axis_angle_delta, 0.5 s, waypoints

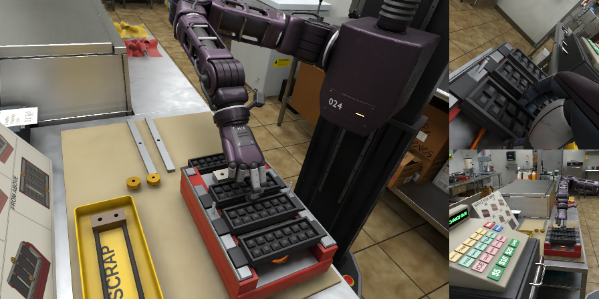R 447 -22 98, 5 11 -99, 35 93 12, 40, tips 13 12 105, 20 65 105, 5 65 105, -8 35 47, -18 35 43. Base. Camera 797 207 484, -62 -51 -60, -70 71 11

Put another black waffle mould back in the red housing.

position: 0.0 0.0 -0.1; rotation: -0.63 0.10 -0.77 0.3; gripper: 5.8; thumb: 0.0 -0.7 0.0; index: 0.0 0.6 0.0; middle: 0.0 1.3 0.0; ring: -0.1 0.0 0.4; little: 0.1 -0.1 0.5
base: 0.1 0.0 0.1
